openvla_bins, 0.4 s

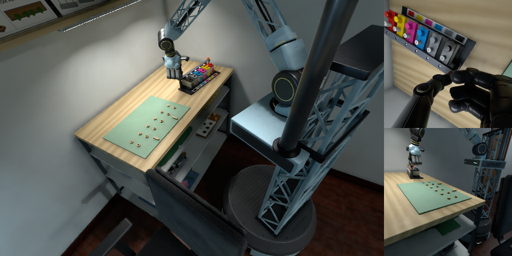R -86 -355 1300, 20 41 89, -25 90 -36, 0, tips 0 0 175, 30 14 133, 0 15 132, -30 14 133. Base. Camera 1606, -9 -71 -70

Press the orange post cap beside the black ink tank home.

128 117 120 128 128 128 0 128 128 128 128 128 128 128 128 128 128 128 128 128 128 128
